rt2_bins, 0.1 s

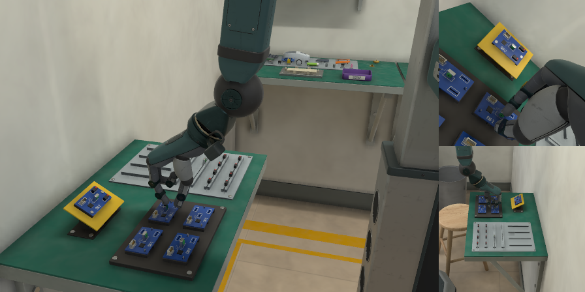R 35 -497 37, -1 -2 -100, -7 -100 2, 1, tips 15 33 124, 16 56 124, 7 43 74. Base. Camera 628 -253 427, -88 -23 -41, -25 97 0

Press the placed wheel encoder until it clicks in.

0 129 128 128 128 128 128 241 128 128 128 128 128 128 128 128 128 128 128 128
